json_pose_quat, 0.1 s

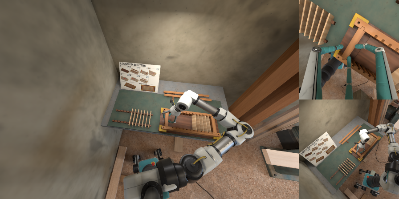R 409 -245 117, 8 21 -97, -33 -91 -23, 46, tips 0 -29 199, 25 15 200, -26 15 200. Base. Camera 117 -26 997, 49 -10 -86, -21 -98 -1
{"arm": {"position": [0.409, -0.245, 0.117], "rotation": [0.112, -0.978, 0.174, -0.021], "gripper": 0.046, "thumb": [0.000, -0.029, 0.199], "index": [0.025, 0.015, 0.200], "middle": [-0.026, 0.015, 0.200]}, "base": [0.000, 0.000, 0.000]}

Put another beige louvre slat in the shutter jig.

{"arm": {"position": [0.436, -0.165, 0.117], "rotation": [0.073, -0.982, 0.174, -0.014], "thumb": [0.000, -0.029, 0.200], "index": [0.026, 0.015, 0.200], "middle": [-0.027, 0.015, 0.200]}}
